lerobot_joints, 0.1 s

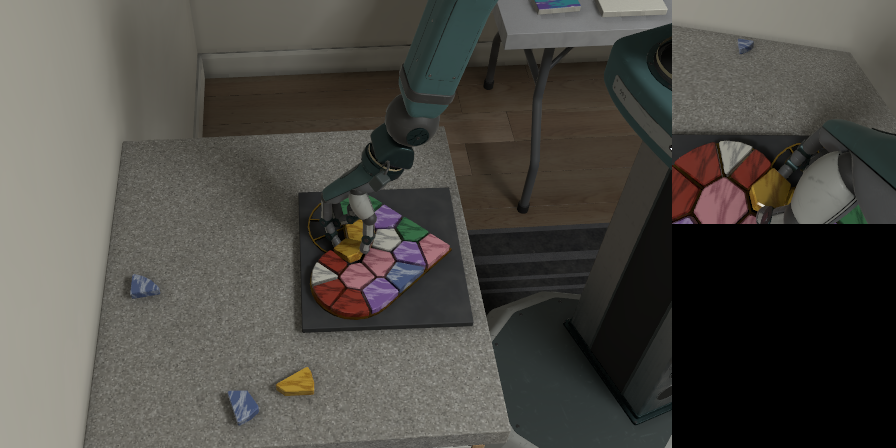R joints 14 50 116 -12 47, 549 -86 40, 8 43 -90, 59 -75 -31, 22, tips 15 21 124, 15 72 125, 6 45 63. Torso joints 787. Base. Camera 887 651 1063, -25 -59 -77, -92 39 0
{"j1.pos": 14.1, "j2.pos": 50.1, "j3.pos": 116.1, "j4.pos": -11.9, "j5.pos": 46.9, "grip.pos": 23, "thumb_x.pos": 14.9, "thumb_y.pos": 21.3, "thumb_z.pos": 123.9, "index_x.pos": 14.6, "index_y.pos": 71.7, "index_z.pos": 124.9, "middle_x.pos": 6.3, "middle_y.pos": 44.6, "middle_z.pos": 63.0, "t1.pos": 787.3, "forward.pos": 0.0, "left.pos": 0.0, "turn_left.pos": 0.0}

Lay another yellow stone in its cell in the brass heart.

{"j1.pos": 14.2, "j2.pos": 50.6, "j3.pos": 115.7, "j4.pos": -11.9, "j5.pos": 46.8, "grip.pos": 7, "thumb_x.pos": 15.5, "thumb_y.pos": 30.8, "thumb_z.pos": 122.2, "index_x.pos": 15.8, "index_y.pos": 62.1, "index_z.pos": 123.2, "middle_x.pos": 6.2, "middle_y.pos": 44.2, "middle_z.pos": 63.2, "t1.pos": 787.3, "forward.pos": 0.1, "left.pos": 0.0, "turn_left.pos": 0.0}
